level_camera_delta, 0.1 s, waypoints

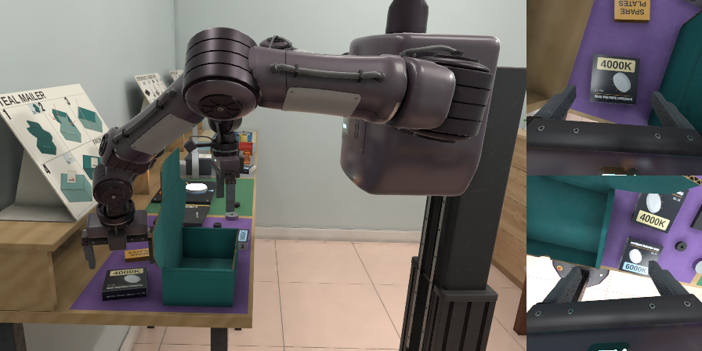R -86 351 986, 0 100 0, -32 0 95, 98. L -285 420 783, -9 93 36, 97 0 25, 110. Base. Camera 504, 1 28 96, 100 -3 0

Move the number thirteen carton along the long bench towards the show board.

R500500499500499500500 L501504500500500500497 B500501500
